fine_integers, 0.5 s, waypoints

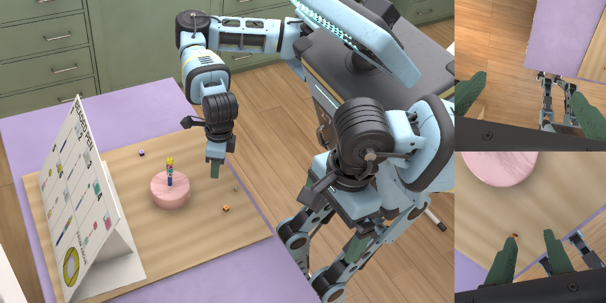R 413 -107 125, 1 1 -100, -53 -85 -1, 36. L 440 351 457, 0 0 -100, 0 -100 0, 110. Base. Camera 839 694 1109, -35 -61 -71, -90 44 6
41306,-10737,12458,-30121,8610,-121,3565,44025,35091,45670,31413,9,11,11000,0,0,0

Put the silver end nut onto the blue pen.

35131,-10144,7955,-31086,4012,34,3565,44060,35124,45697,31412,10,18,11000,-8,-8,-1
